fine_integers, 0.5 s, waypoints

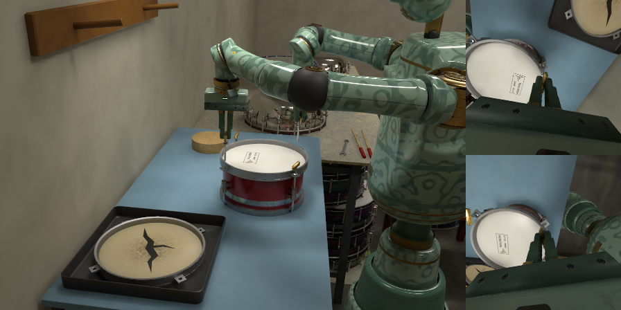R 364 -92 226, -1 0 -100, -95 -32 1, 7. L 561 101 227, 1 -2 -100, 100 8 1, 7. Base. Camera 393 1237 649, 12 -91 -39, -99 -14 2
36383,-9194,22577,25498,-18227,-31,708,56062,10095,22676,21181,22879,-151,708,0,0,0

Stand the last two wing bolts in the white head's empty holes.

36212,-8943,21939,25524,-18244,-164,21,56188,10103,21987,21204,22861,-147,0,0,16,1
